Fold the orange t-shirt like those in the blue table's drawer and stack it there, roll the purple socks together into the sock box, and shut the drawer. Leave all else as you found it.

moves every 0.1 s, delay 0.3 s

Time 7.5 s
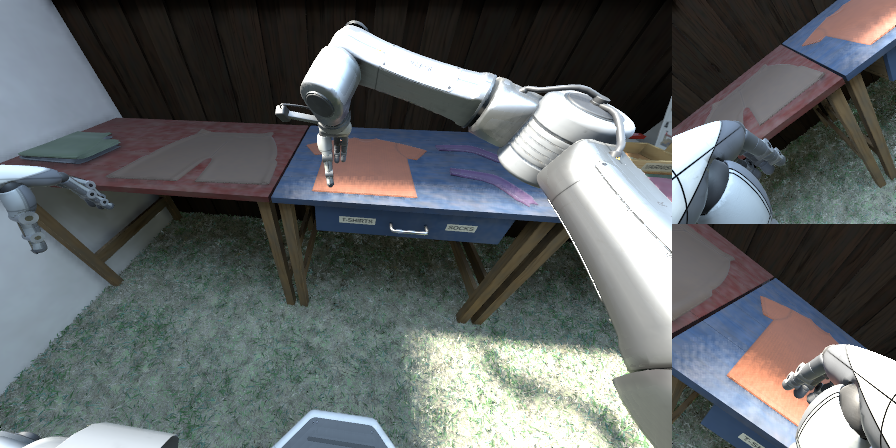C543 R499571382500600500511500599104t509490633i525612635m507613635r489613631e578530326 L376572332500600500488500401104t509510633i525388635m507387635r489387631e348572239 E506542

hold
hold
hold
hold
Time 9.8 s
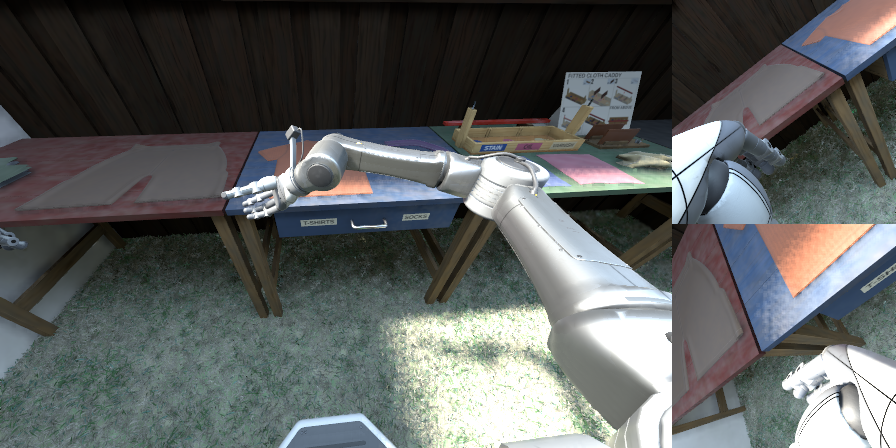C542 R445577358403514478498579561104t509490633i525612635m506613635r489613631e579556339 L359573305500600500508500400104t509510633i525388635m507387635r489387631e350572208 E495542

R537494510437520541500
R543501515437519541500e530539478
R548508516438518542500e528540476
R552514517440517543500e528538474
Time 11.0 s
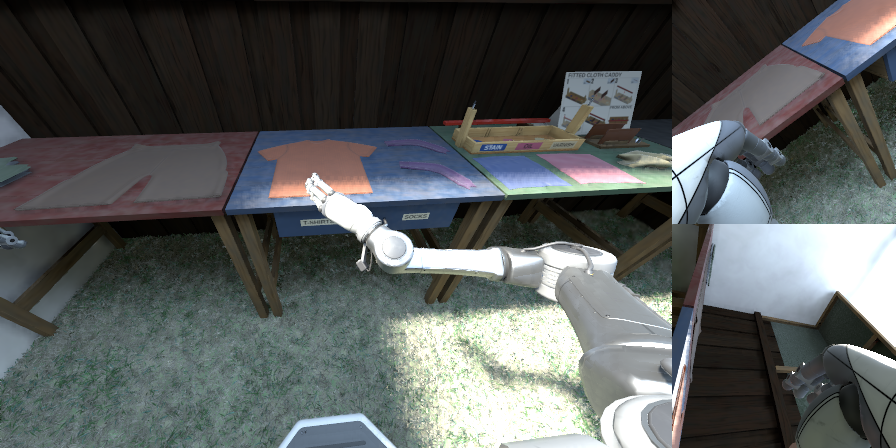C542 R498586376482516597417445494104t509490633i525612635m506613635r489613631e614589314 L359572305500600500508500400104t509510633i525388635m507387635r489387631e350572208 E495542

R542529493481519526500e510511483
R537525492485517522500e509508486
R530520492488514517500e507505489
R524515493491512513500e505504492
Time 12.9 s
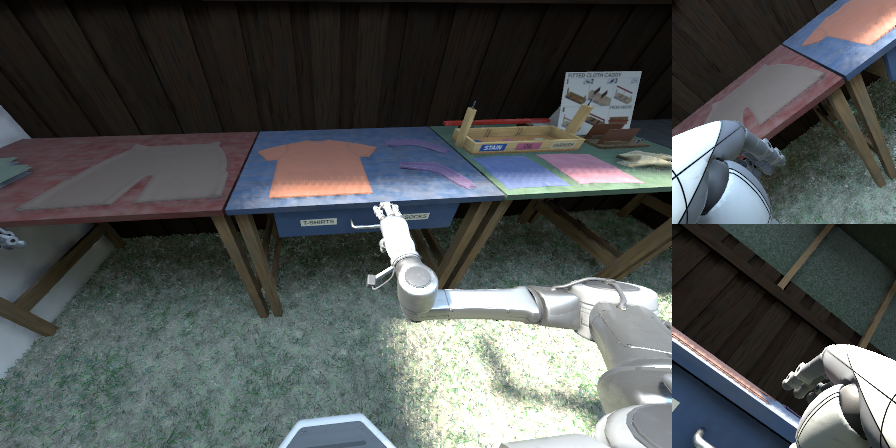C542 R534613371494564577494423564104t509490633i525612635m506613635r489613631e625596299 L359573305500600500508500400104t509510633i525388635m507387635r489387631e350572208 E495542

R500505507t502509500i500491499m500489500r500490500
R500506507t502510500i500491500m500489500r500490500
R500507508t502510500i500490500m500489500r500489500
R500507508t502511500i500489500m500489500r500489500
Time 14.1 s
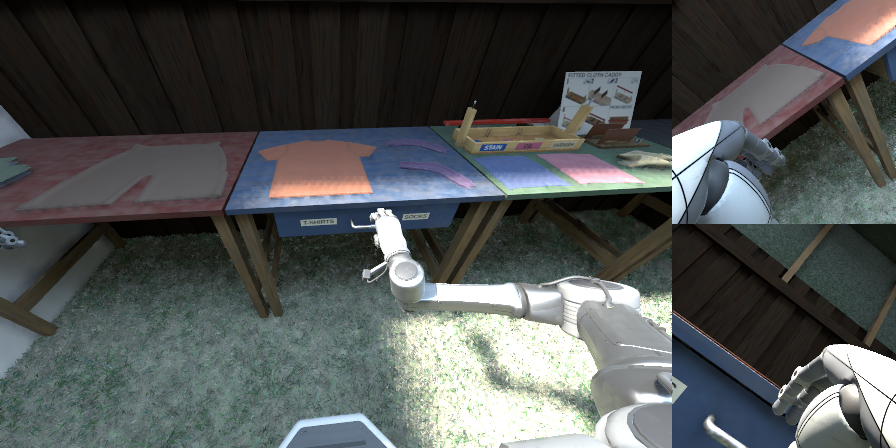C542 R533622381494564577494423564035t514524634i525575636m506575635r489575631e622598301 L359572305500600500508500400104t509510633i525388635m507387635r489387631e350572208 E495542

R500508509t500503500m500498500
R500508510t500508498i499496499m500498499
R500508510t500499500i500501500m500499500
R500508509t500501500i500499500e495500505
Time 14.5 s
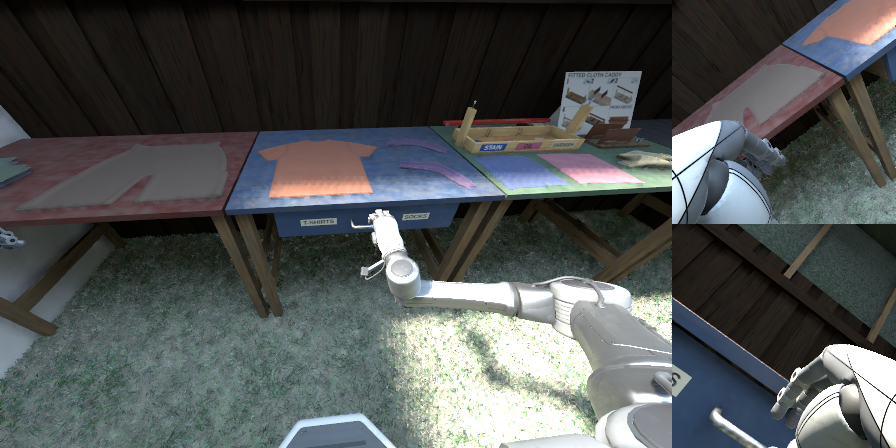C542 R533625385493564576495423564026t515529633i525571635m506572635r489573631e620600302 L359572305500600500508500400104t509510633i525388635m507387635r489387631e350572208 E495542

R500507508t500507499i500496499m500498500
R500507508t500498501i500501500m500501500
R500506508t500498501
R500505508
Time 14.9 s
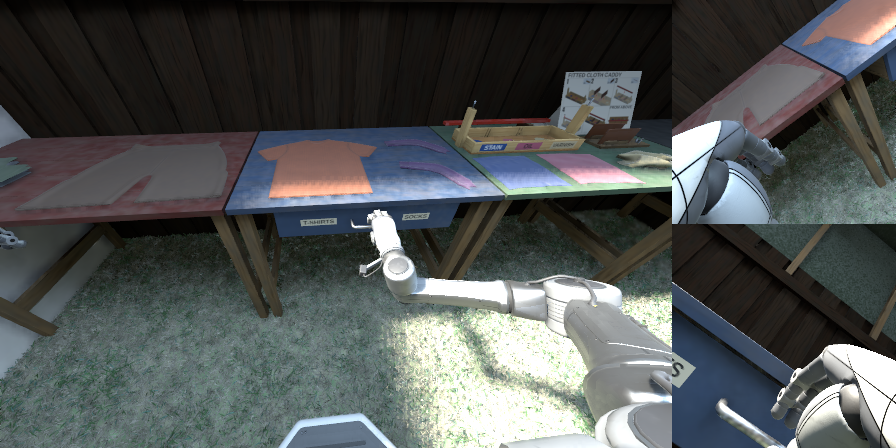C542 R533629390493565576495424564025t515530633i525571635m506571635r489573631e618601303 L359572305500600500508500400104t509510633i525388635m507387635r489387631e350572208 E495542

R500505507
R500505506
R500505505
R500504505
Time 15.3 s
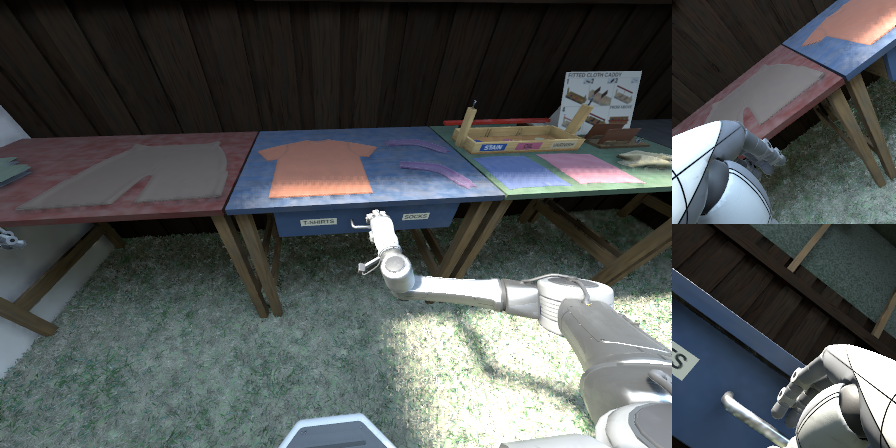C542 R533632394493565576495424564026t515530634i524572635m506572635r489573631e616602304 L359572305500600500508500400104t509510633i525388635m507387635r489387631e350572208 E495542

hold
hold
hold
Rt500503500i500498500m500497500r500496500
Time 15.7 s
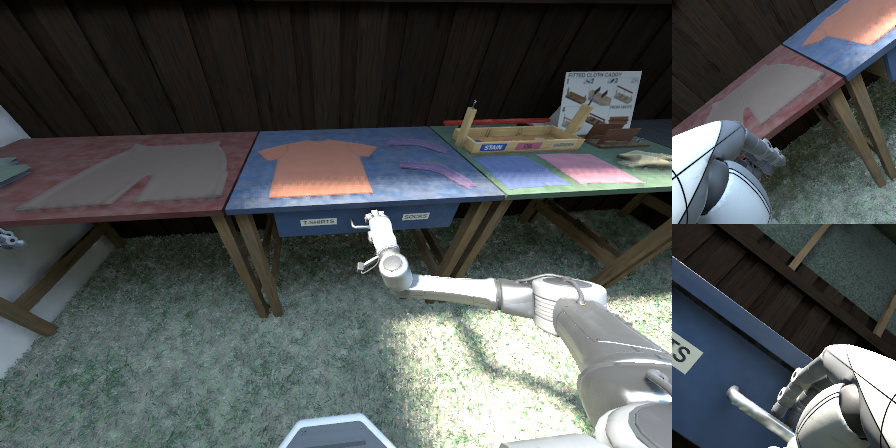C542 R532634396493565576495424564026t515530634i524572635m506572635r489573631e615603305 L359572305500600500508500400104t509510633i525388635m507387635r489387631e350572208 E495542

Rt501505500i500497500m500496500r500495500
Ri500497500m500496500r500495500
Rt501504500i500497500m500496500r500495500
Rt501503500i500497500m500496500r500495500
Rt500503500i500497500m500496500r500495500
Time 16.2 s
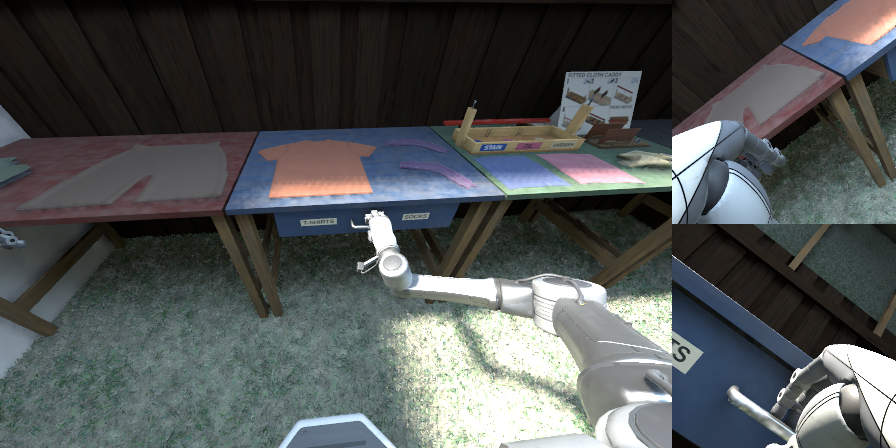C542 R532634396493565576495424565021t516533634i524570635m506569635r489569631e615603305 L359572305500600500508500400104t509510633i525388635m507387635r489387631e350572208 E495542

Rt501503500i500496500m500496500r500499500
Rt501503500m500495500
R501500499t501503500i500496500m500501500
Rt500503500i500496500
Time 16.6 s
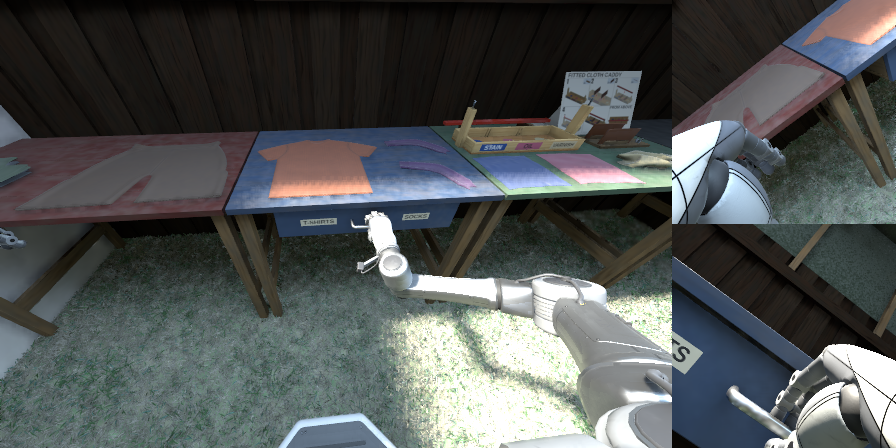C542 R532634396493565576495424564013t516537634i524566635m506565635r489565632e615603305 L359572305500600500508500400104t509510633i525388635m507387635r489387631e350572208 E495542

Rt500503500i500501500m500501499
Rt501503501
Rt500505498i499495498m500498499r500498499
Rt502520491i498485495m500494497r500496498
Rt504533482i497478491m500489495r500493498
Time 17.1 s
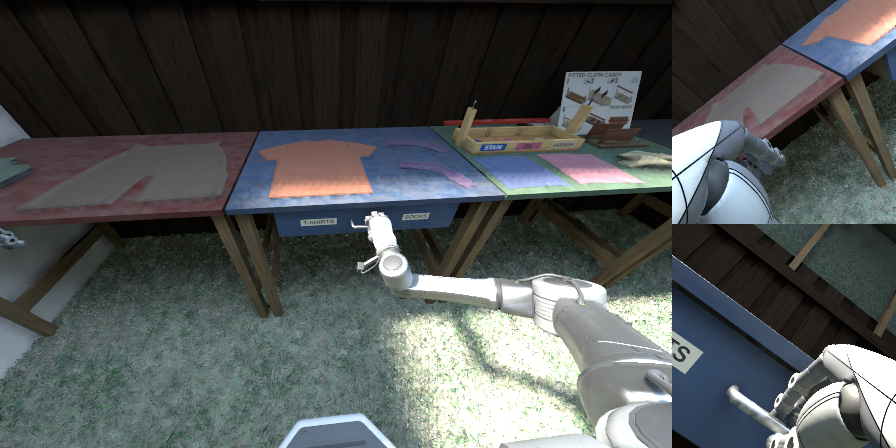C542 R532634396493565576495424565009t517540634i525565636m506565635r489566632e615603305 L359572305500600500508500400104t509510633i525388635m507387635r489387631e350572208 E495542

Rt505537480i497477490m499488495r500493498
Rt504535481m499490496
Rt504533482r500493498
Rt503531483m500496498
Rt503531482r500495498
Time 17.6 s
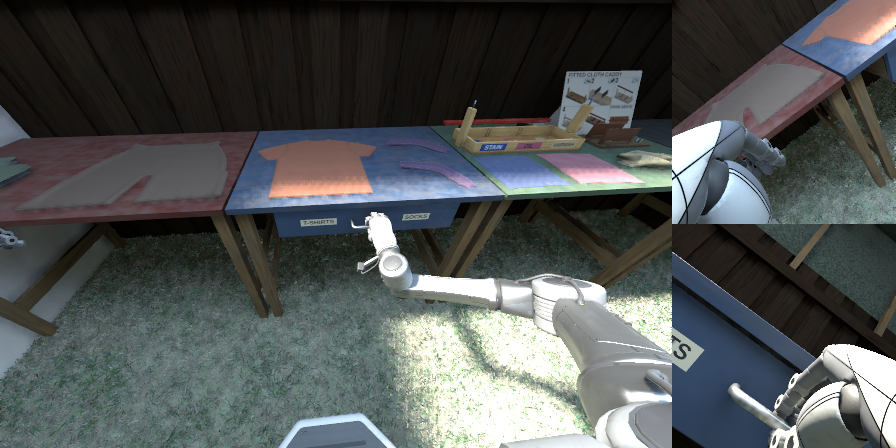C542 R532635396493565576495424565000t518545632i523560634m507562634r489564631e614603304 L359572305500600500508500400104t509510633i525388635m507387635r489387631e350572208 E495542

Rt503532482m500496498r500495498
R501494497t502532482i501481491
R501495495t502532482
R501496493t502532482
R502497492t501532482r500494498
R502497490t501531482
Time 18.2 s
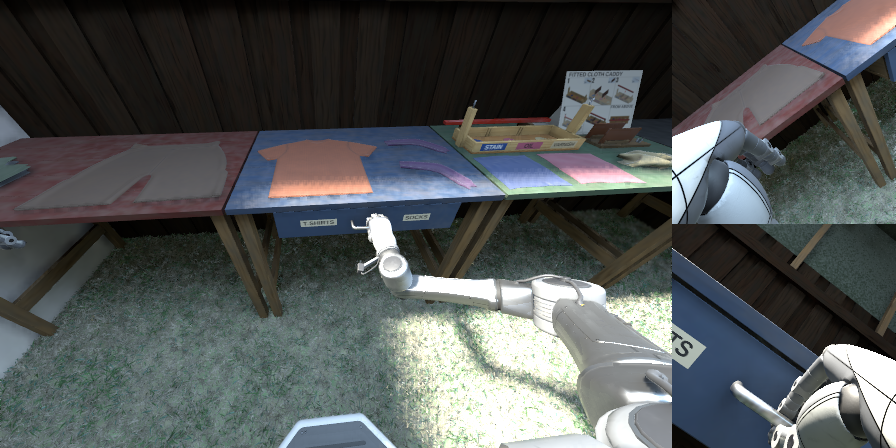C542 R532636396493565576494424565000t518547632i520558634m506558633r489561631e614603304 L359572305500600500508500400104t509510633i525388635m507387635r489387631e350572208 E495542

R502497487t501530483e504499498
R502497484t500530483
R502496482t500529484i500480491r500494497
R502496479t500529484m500496499
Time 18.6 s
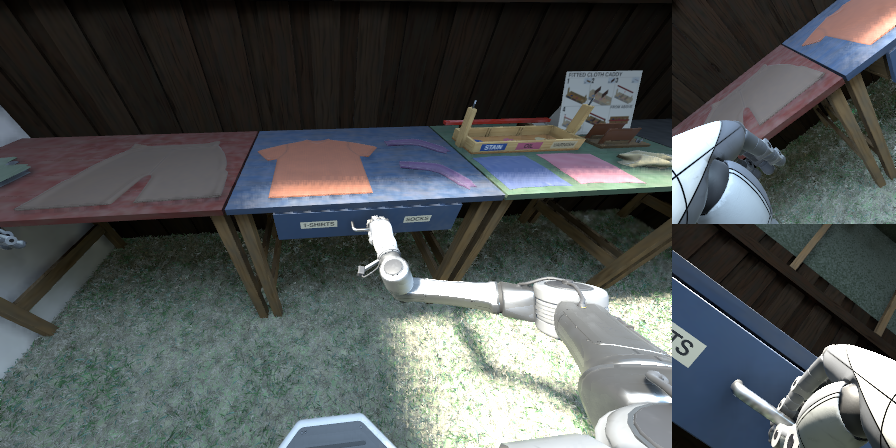C542 R533636393493565576494424565000t518548631i521558634m506558632r489561631e615604303 L359572305500600500508500400104t509510633i525388635m507387635r489387631e350572208 E495542

R502496477t499529484
R503496476t499530484i498482492e507501492
R503496475t499530484e507501491
R503496474t499530483i497481491e507502490
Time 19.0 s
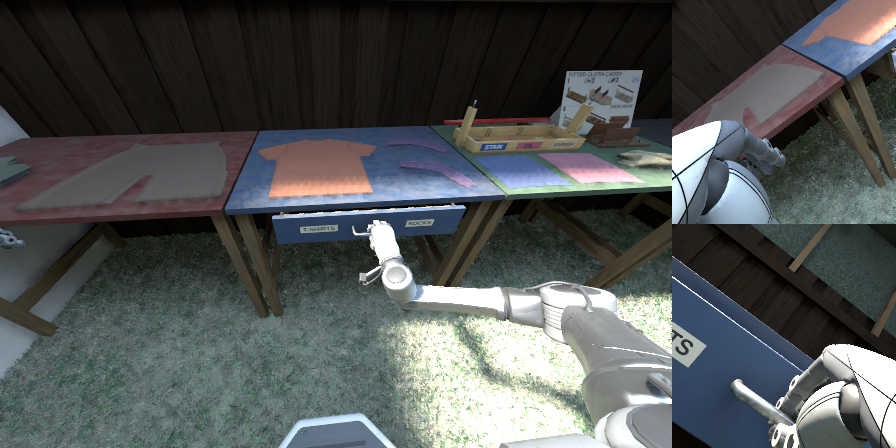C542 R533636387493565576495424565000t518548631i523558634m506557632r488560630e618604300 L359572305500600500508500400104t509510633i525388635m507387635r489387631e350572208 E495542

R503496472t499531483i499479490e507503489
R503496471t499531483i498480490e507503489
R503496471t499531483i496483492e506504488
R503496471t498531483i497481491e506503489
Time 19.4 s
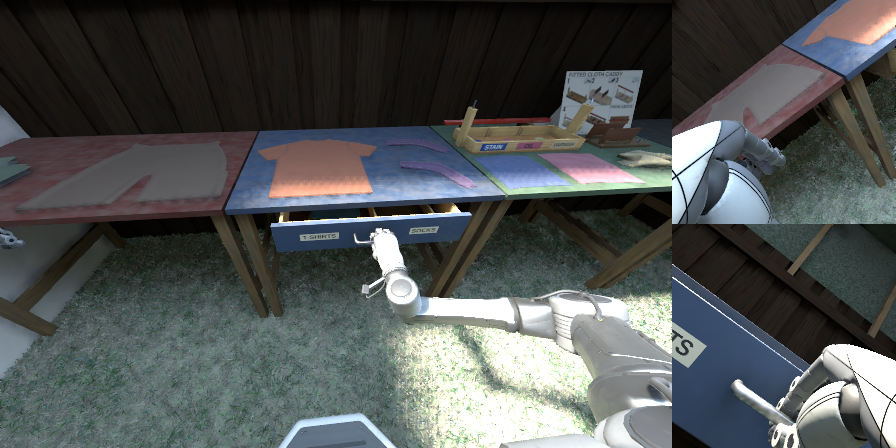C542 R534636379493565576495424565000t518548632i522558634m506557633r488560630e621605296 L359572305500600500508500400104t509510633i525388635m507387635r489387631e350572208 E495542

R503496470t498531483i496482492
R503496470t498531483i493486494m500495497
R503496471t498531483i496482491
R503496472t499532483i500479489e505503489
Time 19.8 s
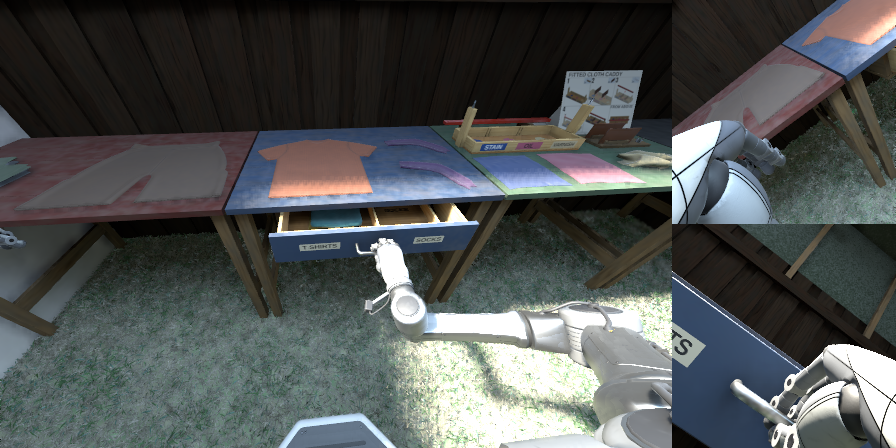C542 R535636368493565576495424565000t518548632i528556634m506556633r488559630e623606291 L359572305500600500508500400104t509510633i525388635m507387635r489387631e350572208 E495542

R503496472t498531483e505502490
R502496473t499532483i495481490e504503490
R503496475t499532483e504504489
R503496477t498532483r501496499e503503490
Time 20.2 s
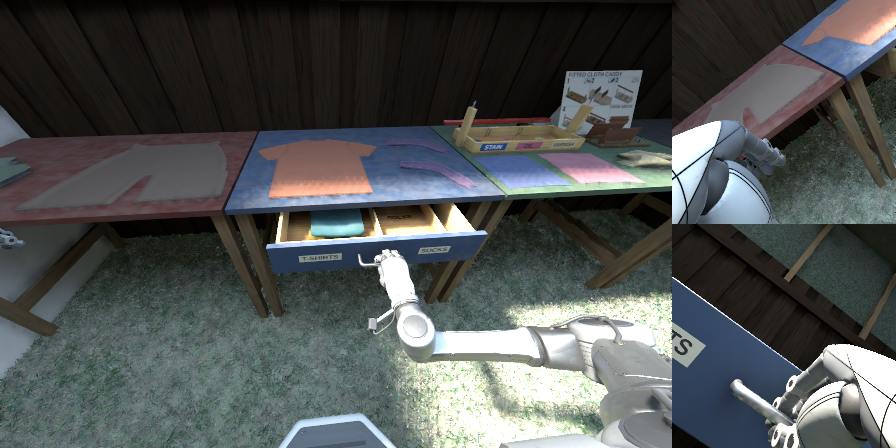C542 R536636355493565576495424565000t518548632i526556634m506555632r488559630e626608286 L359572305500600500508500400104t509510633i525388635m507387635r489387631e349572208 E495542

R502496478t498532482e503503491
R502496480t498532482
R502496482t498532482i497480490m500495497r500495498
R502496487t498532482
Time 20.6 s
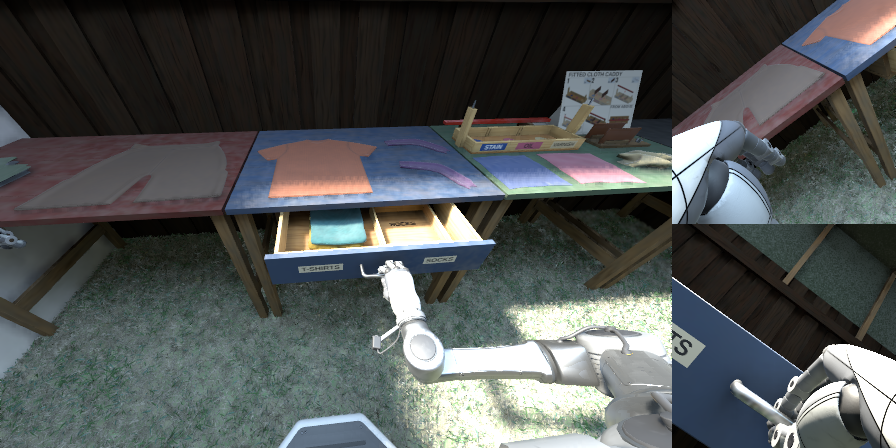C542 R536636347493565576495424564000t518548632i524556634m506555632r488559630e627610281 L359572305500600500508500400104t509510633i525388635m507387635r489387631e349572208 E495542

R501496492t498532483
Rt498532483
Rt498532483
Rt497532483m499495497
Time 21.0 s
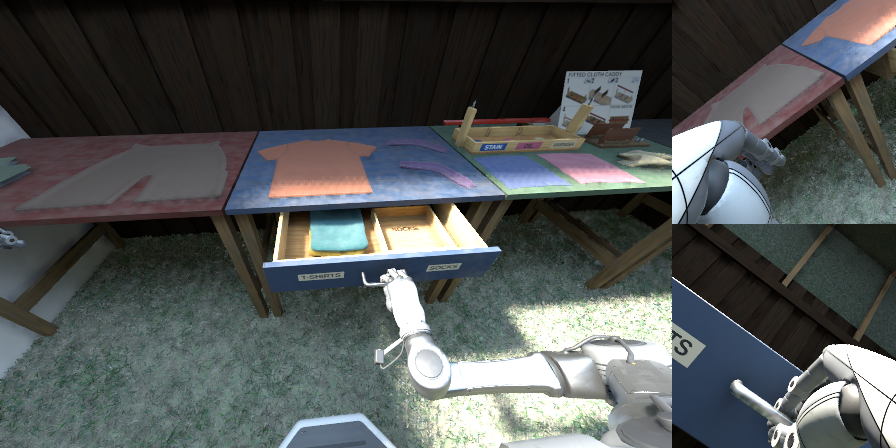C542 R537636340493565576495424564000t518548632i524557634m507555632r489559630e628611278 L359572305500600500508500400104t509510633i525388635m507387635r489387631e349572208 E495542

R501496500t497532483
R500496506t497532482
R500496511t497532482
R499497516t498533482m500496498r500497499
R499497519t497533482e497495513
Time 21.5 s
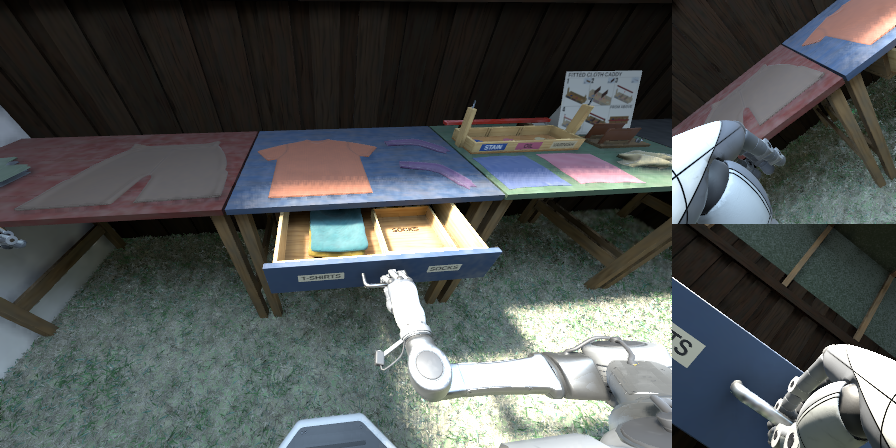C542 R537636340493565576494424564000t518547632i523556634m506554632r489558630e628611278 L359572305500600500508500400104t509510633i525388635m507387635r489387631e349572208 E495542

R499497521t497533482e497494514
R499497522t497533482e496494514
R499497523t497533482
R499497523t497533482
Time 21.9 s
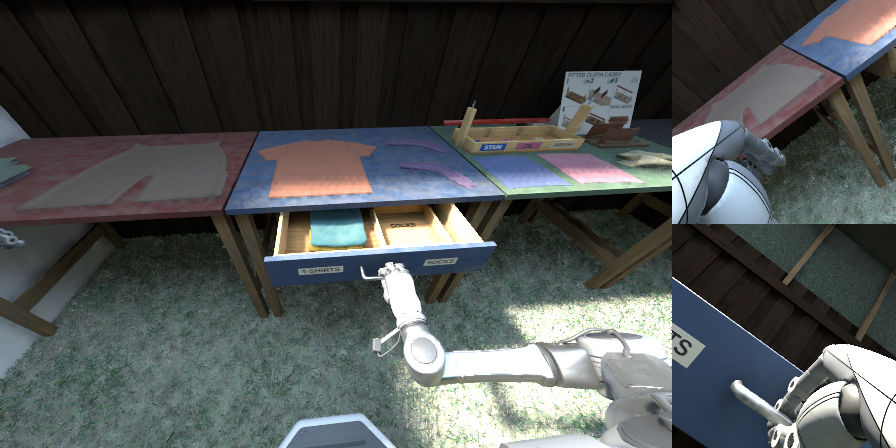C542 R536636346493565576495424564000t518547632i523556634m507554632r489557630e627610281 L358572305500600500508500400104t509510633i525388635m507387635r489387631e349572208 E495542

R499497524t497533482
R498497523t497532482i497480490
R498497522t497533482e495495513
R499497520t497532482e495494513
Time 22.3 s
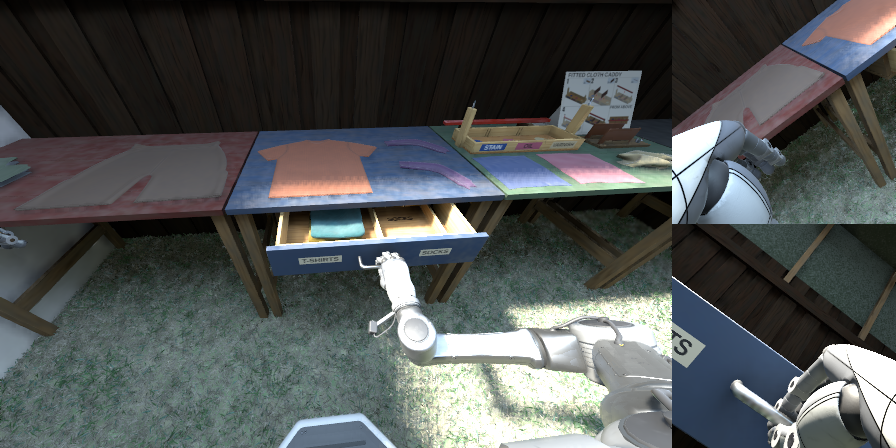C542 R536636356493565576495424564000t518547632i523556634m507554632r489557630e626608286 L359572305500600500508500400104t509510633i525388635m507387635r489387631e349572208 E495542

R499497519t497532482e495495511
R499497517t497532482e496497509
R499497514t497532482e496497508
R500497510t496532482
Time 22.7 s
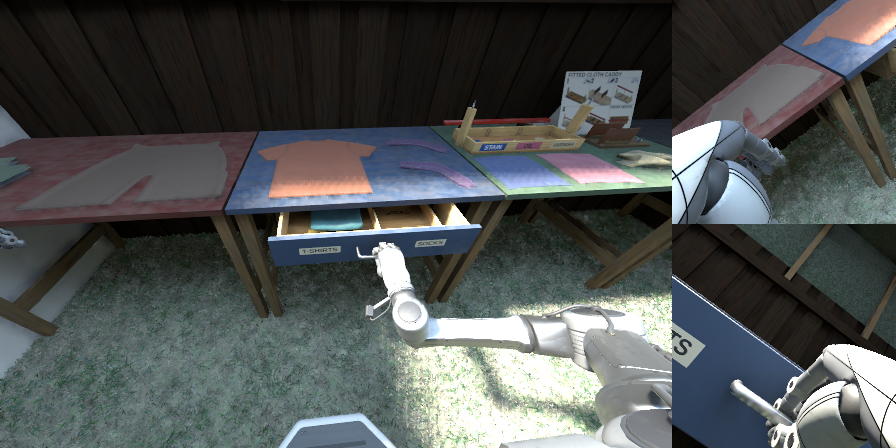C542 R535636366493565576495424564000t518547632i525555634m507554631r489557630e624607291 L359572305500600500508500400104t509510633i525388635m507387635r489387631e349572208 E495542

Rt496532483i496480489
Rt496532483
Rt496532483
Rt496532483i496479489
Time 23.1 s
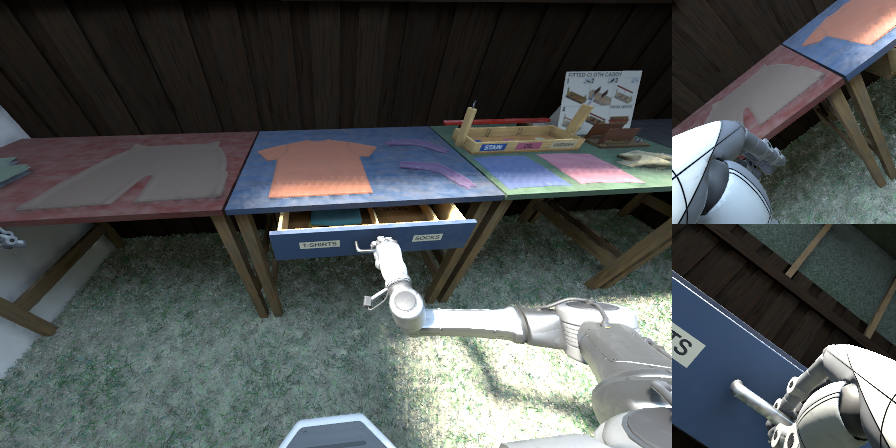C542 R534636371493565576495424564000t518547632i525555634m507554631r489557630e622606294 L359572305500600500508500400104t509510633i525388635m507387635r489387631e350572208 E495542

Rt497517493i498489495m500498499r500499500
Rt500501500i499500500m500499500r500499500
Rt500499500i500501500m500501500r500501500
hold
Rt500501499i500501500m500502500r500502500
Rt500501499i500501500m500502500
Rt500497499i500505500m500506500r500505500
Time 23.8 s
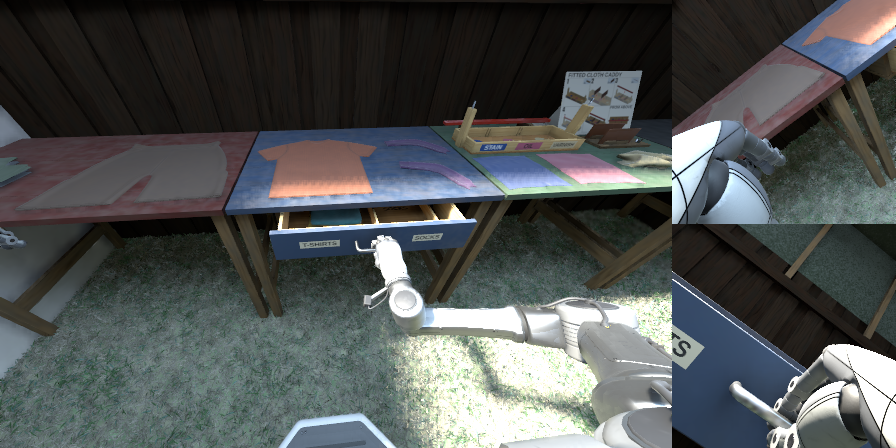C542 R534636371493564576495424564000t518544633i524557635m507554632r489558630e622606294 L359572305500600500508500400104t509510633i525388635m507387635r489387631e350572208 E495542

Rt498490500i500509500m500511502r500509500
Rt497484501i501513501m500515503r500511500
Rt497484501i501514501m500515503r500512501
Rt498490501r500509501
Rt499496500r500506501
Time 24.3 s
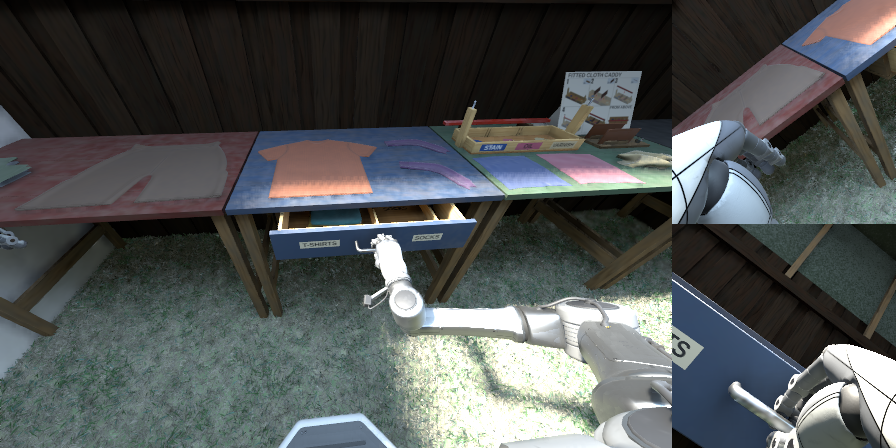C542 R534635371493565576495424564005t517540633i524561634m507561632r489563630e622606294 L359572305500600500508500400104t509510633i525388635m507387635r489387631e350572208 E495542

hold
hold
hold
hold
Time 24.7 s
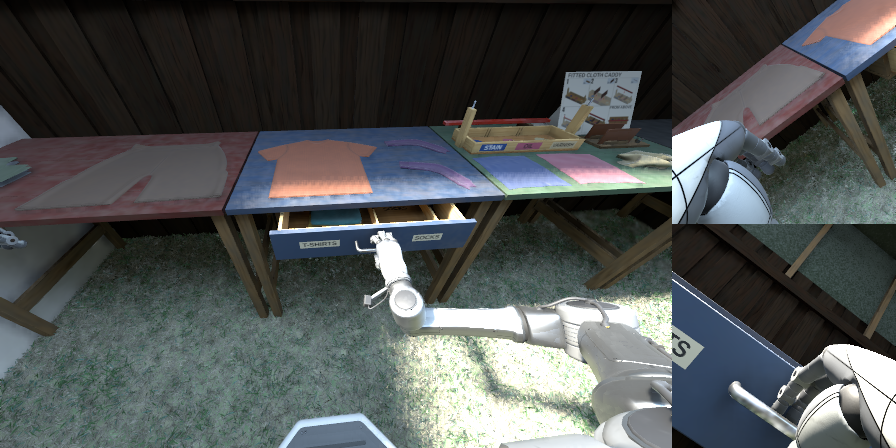C542 R534636371493565576495424564034t514525634i525575635m507575635r489576631e622606294 L359572305500600500508500400104t509510633i525388635m507387635r489387631e350572208 E495542

R501495494t500498500i500502500m500502500r500502500
R501490488i500503500
R502487485m500502500r500502500
R502487486
R502488486
R502489487e504495501
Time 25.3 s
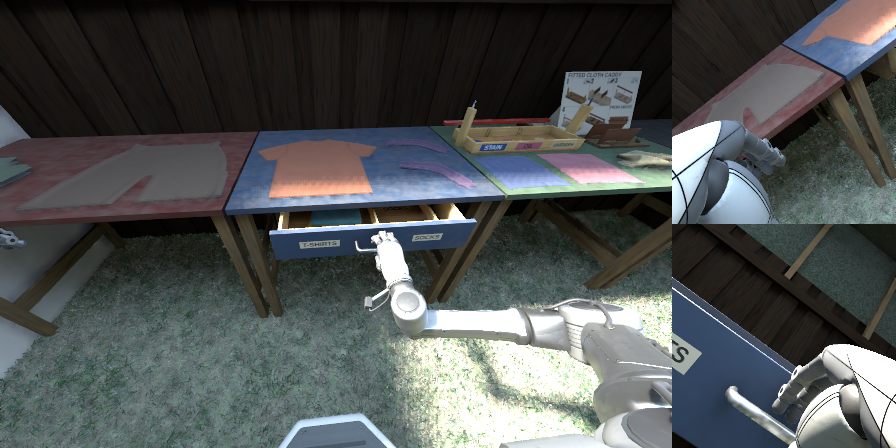C542 R535633368493565576495424565037t514524634i525578635m507577635r489578632e623606293 L359572305500600500508500400104t509510633i525388635m507387635r489387631e350572208 E495542

R501493491e502483514
Re499473526
Re496467532
Re494466533
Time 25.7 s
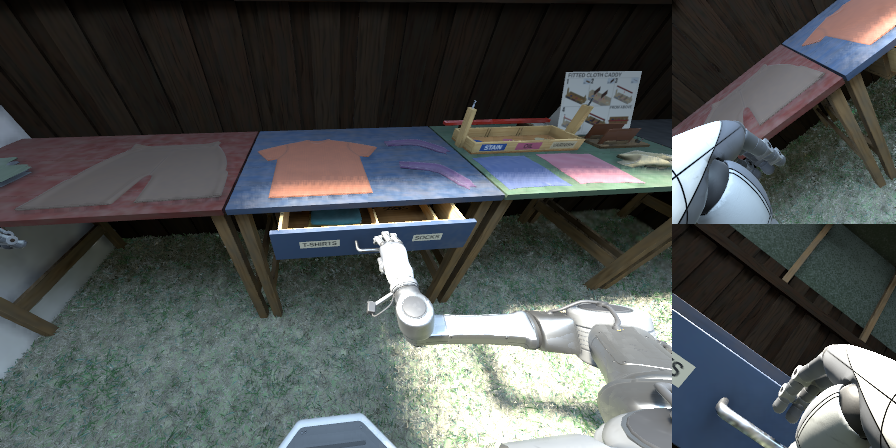C542 R535629364493565576495424565038t514524634i525578635m507578635r489578632e625604292 L359572305500600500508500400104t509510633i525388635m507387635r489387631e350572209 E495542

Re491466532
Re488466531
Re485466530
Re482467529
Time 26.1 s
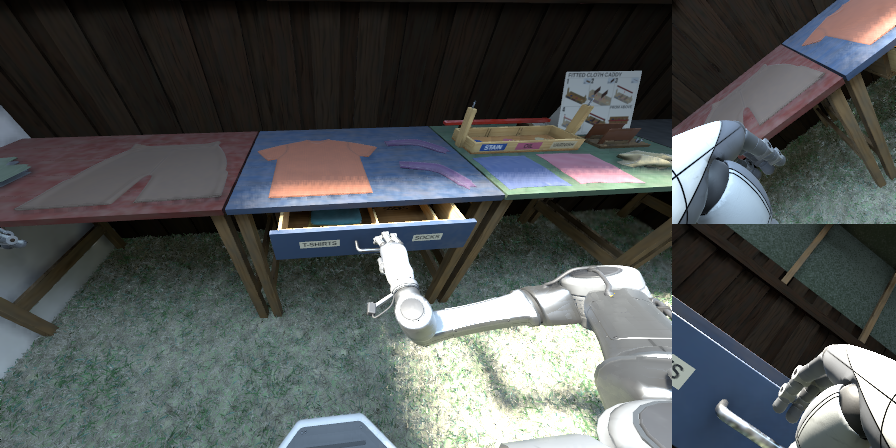C542 R535628363493564576495423564038t514524634i525578635m507578635r489578632e624592303 L359572305500600500508500400104t509510633i525388635m507387635r489387631e350572208 E495542

R500498499t500498500i500501500m500502500r500502500e482468527
R499491498497498499500t499495500i500505500m500505500r500505500e490469518
R499483496493497498500e502470507
R499476495490495497500e510467499
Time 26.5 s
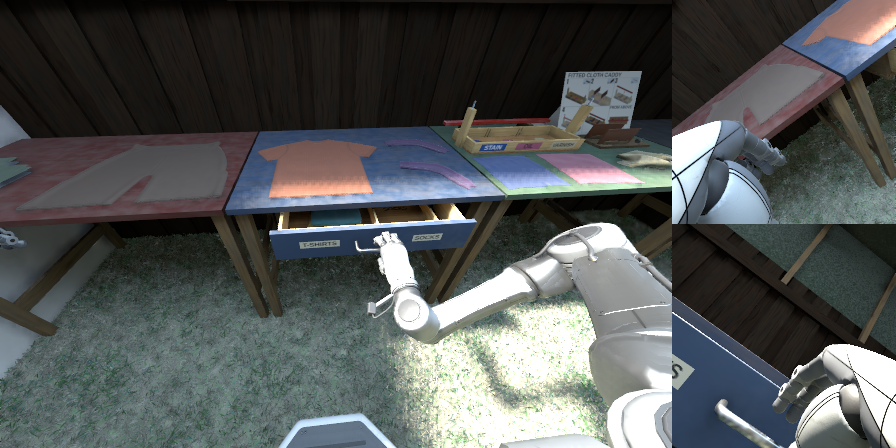C542 R535628363493564576495423564038t514524634i525578635m507578635r489578632e618579315 L359573305500600500508500400104t509510633i525388635m507387635r489387631e350572208 E495542

R498471493489494497500e514462496
R497468493487493497500e514456494
R496465493486492496500e516452491
R496463492486491496500e516450486
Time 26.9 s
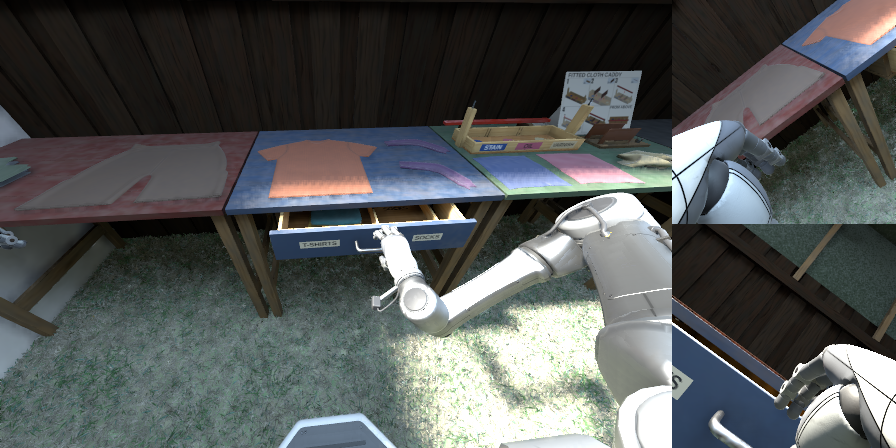C542 R534621361491572569489430571048t513519634i525583635m507583635r489583632e618566319 L359572305500600500508500400104t509510633i525388635m507387635r489387631e350572208 E495542

R496463491486491497500e510442486
R495472492489493498500e491429496
R497479495492495498500e475419501
R500484497494497498500e469423499
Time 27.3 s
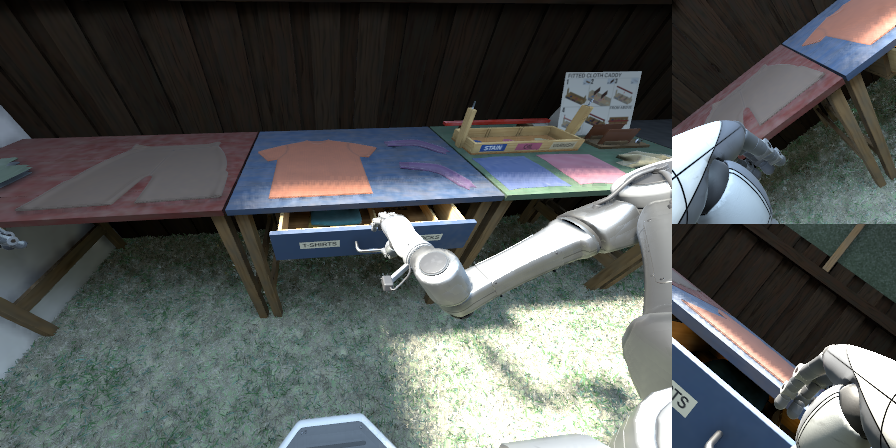C542 R532608358488584553477446581048t513519634i525583635m507583635r489583632e624547316 L359573305500600500508500400104t509510633i525388635m507387635r489387631e350572208 E495542

R501484498494497498500e474436493
R501483497493497498500e481450487
R500479497491496497500e494459479
R498474496490495497500e502466473
